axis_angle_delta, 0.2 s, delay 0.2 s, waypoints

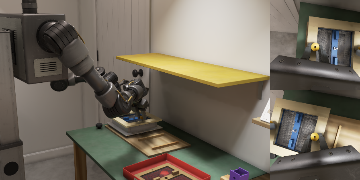R 613 -58 869, 44 17 -88, 35 -94 0, 25. L 633 120 869, 47 -11 -88, -24 -97 0, 25. Base. Camera -462 -1445 1456, 58 78 -24, 80 -60 0

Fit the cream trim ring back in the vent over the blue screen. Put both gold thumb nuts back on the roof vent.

right position: -0.1 -0.1 -0.5; rotation: 0.29 -0.95 -0.12 0.3; gripper: 0.1
left position: -0.1 0.1 -0.6; rotation: -0.41 -0.73 0.55 0.1; gripper: 0.1
base: 0.1 0.0 0.0
